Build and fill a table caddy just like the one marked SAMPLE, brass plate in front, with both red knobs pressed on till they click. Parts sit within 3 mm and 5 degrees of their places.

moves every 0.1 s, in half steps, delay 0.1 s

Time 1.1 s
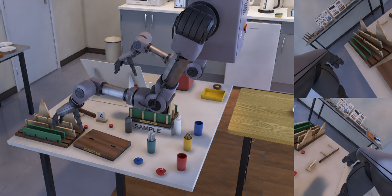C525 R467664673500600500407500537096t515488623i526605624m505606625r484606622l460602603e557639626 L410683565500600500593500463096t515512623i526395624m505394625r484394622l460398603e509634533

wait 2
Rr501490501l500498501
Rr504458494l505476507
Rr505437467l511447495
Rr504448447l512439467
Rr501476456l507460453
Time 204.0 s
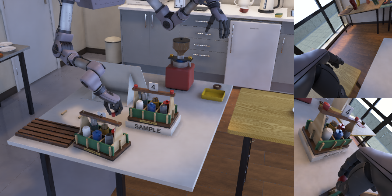C525 R454694614500600498599500515012t515534623i521558625m505563625r488542556l473539552e383630673 L592615696483598495441493581096t515512623i526395624m505394625r484394622l460398603e534612759

R522448414
R523454415498500499500
R523462417
R520472422
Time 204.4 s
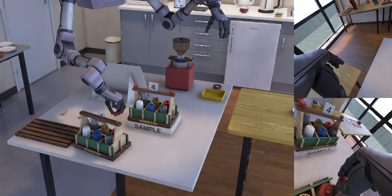C525 R459684595500600498599500515012t515534623i521558625m505563625r488543555l472540551e390626658 L592615696483598495441494581096t515512623i526395624m505394625r484394622l460398603e534612759

R516492443
R509512469
R503516490
hold
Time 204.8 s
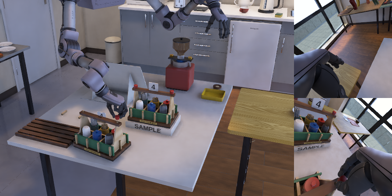C525 R462683585500600498599500515012t515534623i521558625m505563625r488543555l472540551e398622648 L592615696483598495441493581096t515512623i526395624m505394625r484394622l460398603e534612759

R500502500
hold
R499502502
R499510502
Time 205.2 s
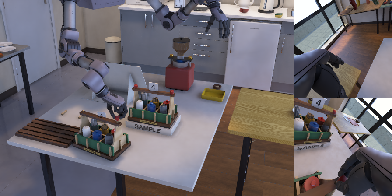C525 R462684585500600497599500515012t515534623i521558625m505563625r488543555l472540551e399622648 L592615696483598495441493581096t515512623i526395624m505394625r484394622l460398603e534612759

R499520502502500501500
R501522503
R502518501
R500516500
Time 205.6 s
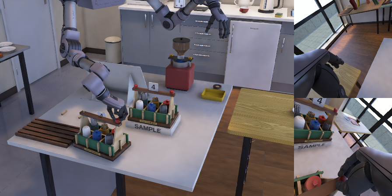C525 R462687585500600498599500515012t515534623i521558625m505563625r488543555l472540551e400622648 L592615696483598495441493581096t515512623i526395624m505394625r484394622l460398603e534612759

R498516499
hold
R496514503
hold
hold
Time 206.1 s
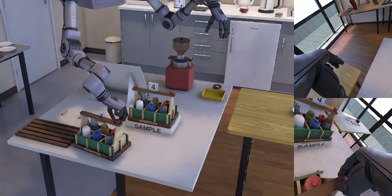C525 R462688585501600498599500515012t515533624i521558624m505563625r488543555l472540551e401622648 L592615696483598495441494581096t515512623i526395624m505394625r484394622l460398603e534612759

R496508503
R496500503
R496496503
R497492501
hold
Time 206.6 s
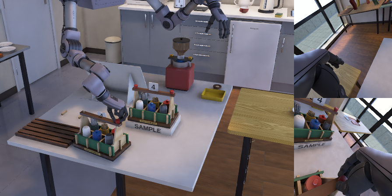C525 R462688585500600498599500515012t515533624i521557624m505563625r488543555l472540551e401622648 L591615696482598495441493581096t515512623i526395624m505394625r484394622l460398603e534612759

hold
hold
R500504500
R500510500t502521492i499492497m500487494
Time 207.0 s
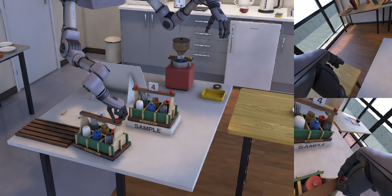C525 R462687585500600498599500515012t515533624i521557624m505563625r488543555l472540551e400622648 L592615696483598495441493581096t515512623i526395624m505394625r484394622l460398603e534612759

R500508500t501507498i500497499m500495498
Rt500499500i500501500m500501500
hold
Ri500501500m500501500
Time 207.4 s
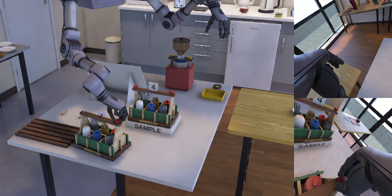C525 R462688585500600498599500515015t515531624i521558625m505564625r488543555l472540551e401622648 L592615696483598495441493581096t515512623i526395624m505394625r484394622l460398603e534612759

Rt500500499i500501500
Rt500498500i500503500m500502500
Rt500493500i501509500m500507500r500499503l500499502
Rt500492501i501510501m500508500r500499505l501498505
Rt500495501i501507501m500504500r500499506l501498506
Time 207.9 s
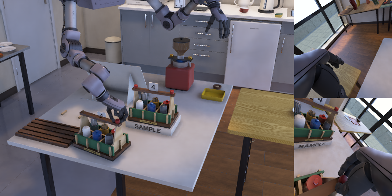C525 R461689585500600498599500515021t515529624i522562625m505567625r488543556l472540551e401622648 L591615696482598495441493581096t515512623i526395624m505394625r484394622l460398603e534612759

Rm500499500r500499505l500499505
Rm500497500r500499505l500500504
Rr500499504
Rr500499503
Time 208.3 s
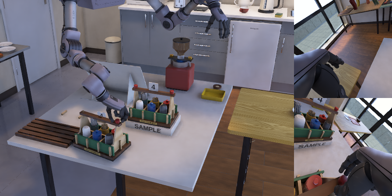C525 R461688585500600498599500515031t515524625i522569626m505570625r489541563l473538558e401622648 L592615696483598495441493581096t515512623i526395624m505394625r484394622l460398603e534612759

hold
R500498500t500499500i500501500m500501500
R499478502
R493458505
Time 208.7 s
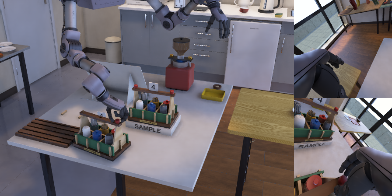C525 R462688585500600498599500515031t515524625i523570626m505570625r489540566l473538559e401622648 L592615696483598495441493581096t515512623i526395624m505394625r484394622l460398603e534612759

R473454526
R451464551
R432486571
R430506574
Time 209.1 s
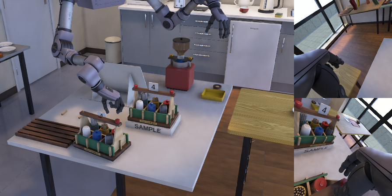C525 R454679593500600497599501515032t515523625i523570626m505570625r489540566l473538559e389623652 L592615696482598495441493581096t515512623i526395624m505394625r484394622l460398603e534612759

R430520574503500499500
R430528574
R431536572
R433542569
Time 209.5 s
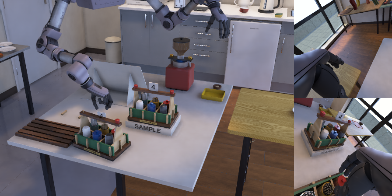C525 R439683609500600498599500515032t515523625i523570626m505570625r489540566l473538559e366621663 L591615696482598495441493581096t515512623i526395624m505394625r484394622l460398603e534612759

R436546568
R437550566
R437558564503500499500
R439564561
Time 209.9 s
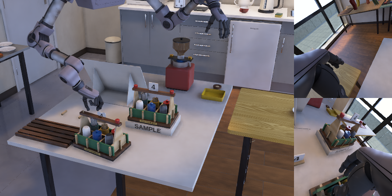C525 R425694623500600499599500515032t515523625i523570626m505570625r489540566l473538559e352617672 L592615696482598495441493581096t515512623i526395624m505394625r484394622l460398603e534612759

R447570554
R454576550
R464582540
R474584529
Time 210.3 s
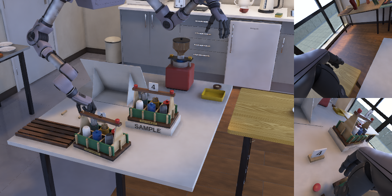C525 R414709635501600500599499514032t515523625i523570626m505570625r489540566l473538559e349616681 L592615696483598495441493581096t515512623i526395624m505394625r484394622l460398603e534612759

R485570515
R495548504
R500524500
hold
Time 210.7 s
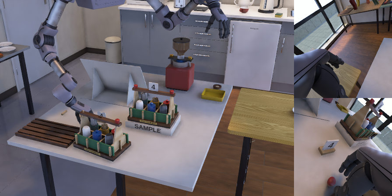C525 R411723638501600500599499514032t515523625i523570626m505570625r489540566l473538559e356621684 L592615696483598495441493581096t515512623i526395624m505394625r484394622l460398603e534612759

hold
hold
R496514512
R496528521502500501500
R497536519
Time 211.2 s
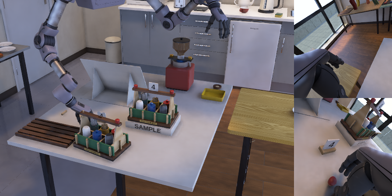C525 R411724638500600499599500515032t515523625i523570626m505570625r489540566l473538559e357622684 L591615696483598495441494581096t515512623i526395624m505394625r484394622l460398603e534612759

R499534506
R499520502
hold
hold
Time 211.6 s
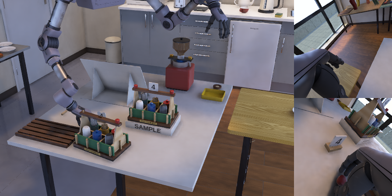C525 R411730641500600500599500515032t515523625i523570626m505570625r489540566l473538559e362624684 L592615696483598495441493581096t515512623i526395624m505394625r484394622l460398603e534612759

Rt500503500i500497500m500498500
Rt500506500i499494500m500495500
Rt500506500
Rt500506500i499494500m500495500
Rt500505500i499494500m500495500
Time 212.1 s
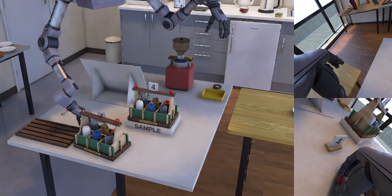C525 R411730641500600500599500515023t515528625i522566626m505567625r489540566l473538559e362624684 L592615696483598495441493581096t515512623i526395624m505394625r484394622l460398603e534612759

Rt500505500i499494500m500495500
Rt500500499i499493500m500500499
Rt501508498i500496499m500497499
Rt502520493i499491496m500492496r500500498l500500498
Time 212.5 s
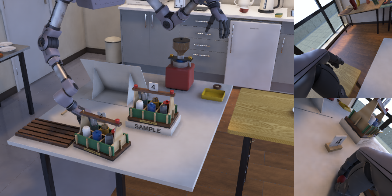C525 R411730641500600500599500515017t515530625i522560626m505563626r489540566l473538559e361624684 L592615696483598495441493581096t515512623i526395624m505394625r484394622l460398603e534612759

Rt503524492i499492496m500489496r500500497
R500498500t502522492m500488495l500500497
R501478498500496500500i499492497m500487495r500500497
R500452496499492502500t502521492r500500497l500500498
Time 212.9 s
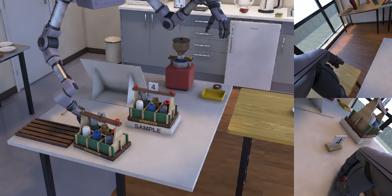C525 R411730641500600500599500515012t515534624i521557625m505564625r489540563l473538557e361624684 L592615696483598495441493581096t515512623i526395624m505394625r484394622l460398603e534612759

R501426485497482501500m500486494l500500498
R504410475498472499500t502516493i500494498m500490496r500500497l500500498
R506404463499466497500t502515493i499490496m500496498l500501498
R509406457501464498500t499489504i500503502m500507505r500500506l500500505
